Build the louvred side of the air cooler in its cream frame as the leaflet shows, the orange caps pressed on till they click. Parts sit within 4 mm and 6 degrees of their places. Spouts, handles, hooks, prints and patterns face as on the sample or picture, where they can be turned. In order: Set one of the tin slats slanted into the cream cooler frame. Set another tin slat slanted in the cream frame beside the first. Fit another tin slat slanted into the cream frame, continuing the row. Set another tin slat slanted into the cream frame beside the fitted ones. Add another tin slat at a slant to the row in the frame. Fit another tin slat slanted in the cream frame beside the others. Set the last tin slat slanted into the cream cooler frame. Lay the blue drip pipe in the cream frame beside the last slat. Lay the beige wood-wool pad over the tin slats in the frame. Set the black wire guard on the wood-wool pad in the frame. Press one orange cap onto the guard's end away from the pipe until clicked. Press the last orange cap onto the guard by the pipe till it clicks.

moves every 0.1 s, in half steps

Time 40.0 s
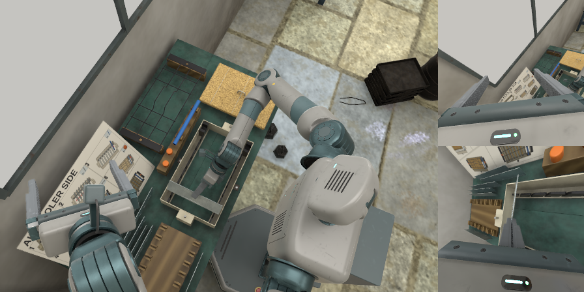C569 R502841325453576456534562571002e577786428 L446655293457561566590525536128e516646180

R503512500
R503526500e500504497
R502546499
R499556496500498500500
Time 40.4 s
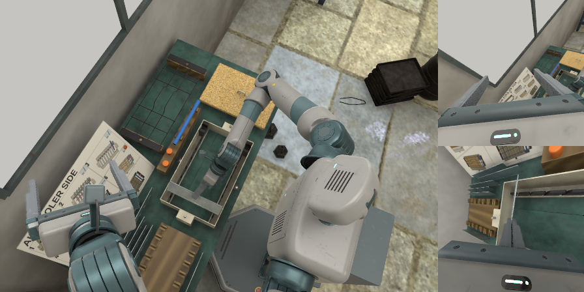C569 R502846325453576456534562571002e577787427 L447655293457561566590524536128e516646180

R494560489
R492556483
R492548476
R491544472e483528470
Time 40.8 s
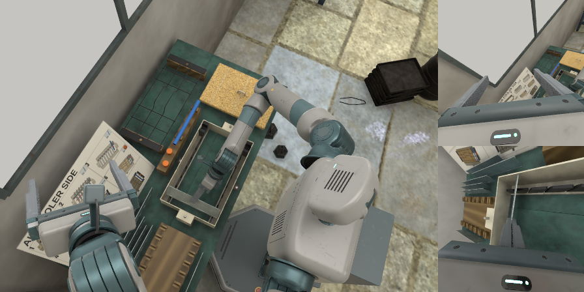C569 R501855322453576455533562571002e577792424 L446655293457561566590524536128e516646180

R490538473e481524472
R492532476
R494520485
hold
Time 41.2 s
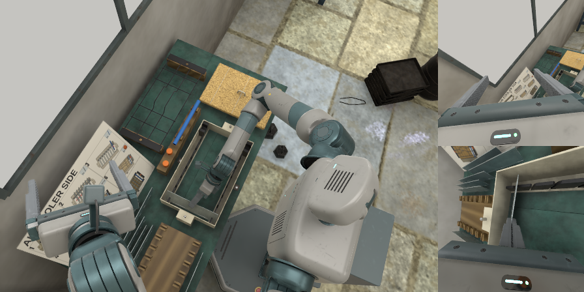C569 R499860318453576455533562571002e575796420 L446655293457561566590524536128e516646180

R500502497
hold
hold
hold
R502500499500500500512
